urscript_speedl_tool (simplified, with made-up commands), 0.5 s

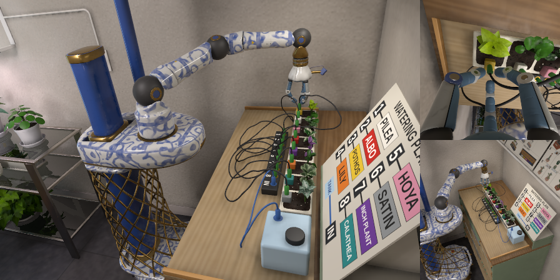R 321 529 1191, 1 100 -2, -63 -1 -77, 20, tips 0 -18 147, 16 9 146, -15 9 146. Base. Camera 661, -6 50 87, 99 11 0

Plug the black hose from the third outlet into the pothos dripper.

speedl(in_tool([0.002, -0.035, -0.133, 0.00, 0.00, 0.00]), a=5)
rq_move(171)
set_thumb([0.000, -0.027, 0.000])
set_index([0.023, 0.013, 0.000])
set_middle([-0.024, 0.012, 0.000])
set_base([0.000, 0.000, 0.000])
